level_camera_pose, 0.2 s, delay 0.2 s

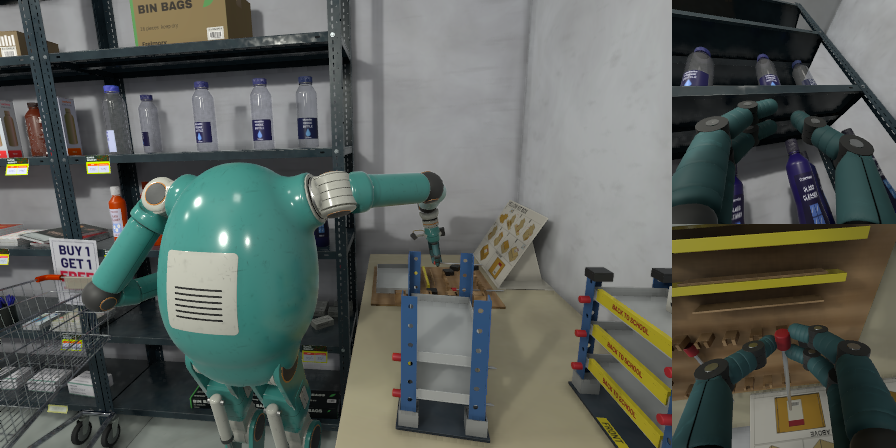R 379 463 1392, 19 98 6, 14 -8 99, 7, tips 0 -14 145, 12 12 146, -12 8 146. L -407 219 1317, 39 -83 41, 91 27 -32, 12, tips 0 15 145, 12 -14 147, -12 -14 146. Base. Camera 539, -1 21 98, 100 3 0
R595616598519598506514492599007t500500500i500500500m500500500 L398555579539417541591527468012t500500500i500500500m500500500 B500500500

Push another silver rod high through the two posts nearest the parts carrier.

R582609596518598510509488599000t500511496i500492497m500492496 L398555579539417541591527468013
